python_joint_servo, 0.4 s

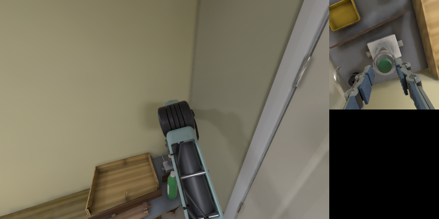R joints -13 41 -25 77 18 66 159, 614 -22 203, 0 0 -100, -14 99 0, 42. Torso joints 442. Base. Camera 12 121 741, 91 -14 -38, -15 -99 0
arm.servo_j([-0.230, 0.714, -0.434, 1.335, 0.307, 1.154, 2.769])
arm.gripper.move(0.042)
torso.move(0.442)
base.move(0.000, 0.000, 0.000)

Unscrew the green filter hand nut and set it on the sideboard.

arm.servo_j([-0.246, 0.734, -0.456, 1.359, 0.335, 1.119, 2.875])
